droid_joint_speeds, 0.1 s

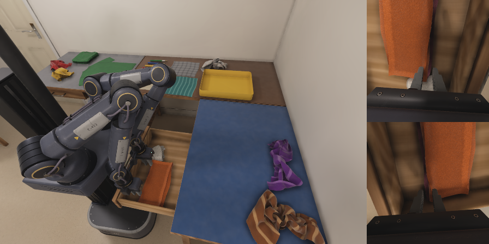R joints -39 80 -31 137 -15 -33 -43, 273 -145 753, 15 -1 -99, 99 -7 15, 19. L joints -8 79 20 125 -120 49 44, 284 19 753, 15 -1 -99, -99 7 -15, 20. Torso joints 575. Base. Camera 582 -441 1589, -13 68 -72, 99 14 -5

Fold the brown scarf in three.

[-0.13, -0.56, -0.09, 0.20, -0.16, 0.36, 0.00, 0.75, 0.00, -0.40, 0.22, 0.16, 0.46, -0.02, -0.30, 0.75, 0.000, 0.000, 0.000, 0.00]
